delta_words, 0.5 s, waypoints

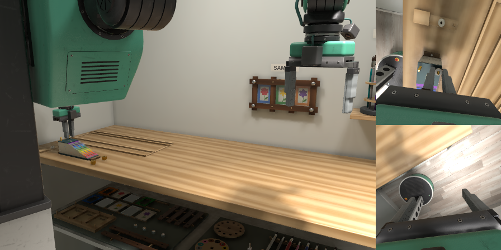R 260 103 642, 0 100 0, 66 0 -75, 110. L -531 347 1372, 1 100 1, 50 -1 86, 17. Base. Camera 424, 0 22 98, 100 1 0

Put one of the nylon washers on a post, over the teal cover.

R right 0 tipaway 0 L down 6 tipaway 0 close 8 B500500500
